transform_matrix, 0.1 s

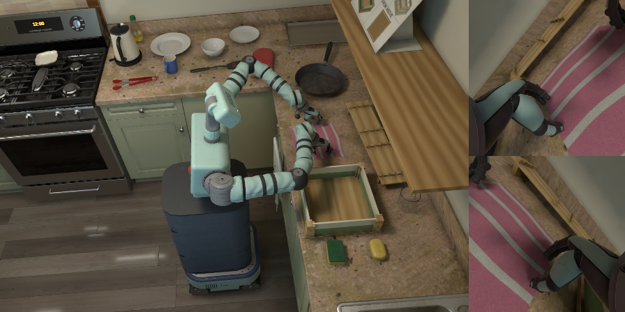R 559 91 941, 0 0 -100, 100 3 0, 47, tips 13 9 104, 17 69 106, 4 70 105. L 553 291 942, 0 0 -100, -100 -3 0, 47, tips 12 -10 104, 18 -69 105, 3 -70 105. Base. Camera 154 -1159 2421, -1 65 -76, 100 -6 -7
right matrix: -0.029 1.000 -0.001 0.559 1.000 0.029 -0.003 0.091 -0.003 -0.001 -1.000 0.941; gripper: 0.047; thumb: 0.013 0.009 0.104; index: 0.017 0.069 0.106; middle: 0.004 0.070 0.105
left matrix: 0.032 -0.999 0.000 0.553 -0.999 -0.032 -0.002 0.291 0.002 0.000 -1.000 0.942; gripper: 0.047; thumb: 0.012 -0.010 0.104; index: 0.018 -0.069 0.105; middle: 0.003 -0.070 0.105
base: 0.000 0.000 0.000

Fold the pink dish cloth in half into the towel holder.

right matrix: -0.028 1.000 -0.001 0.559 1.000 0.028 -0.002 0.091 -0.002 -0.001 -1.000 0.939; gripper: 0.048; middle: 0.004 0.069 0.105
left matrix: 0.032 -1.000 0.001 0.553 -1.000 -0.032 -0.001 0.291 0.001 -0.001 -1.000 0.940; gripper: 0.048; thumb: 0.012 -0.009 0.104; index: 0.018 -0.070 0.105
